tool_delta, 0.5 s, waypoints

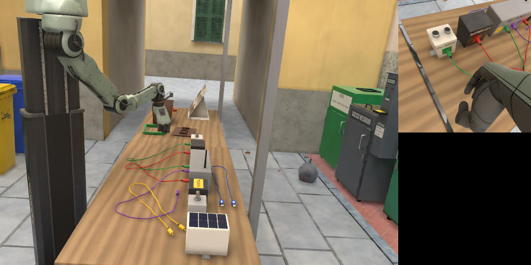R -183 578 1902, -14 85 51, 46 51 -73, 9, tips 22 36 129, 23 77 131, 8 52 89, -14 48 79. Base. Camera 697, 2 29 96, 100 -7 0

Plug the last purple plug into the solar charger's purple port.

R424528471495495491500t500499500i500500500m500500500r500500499
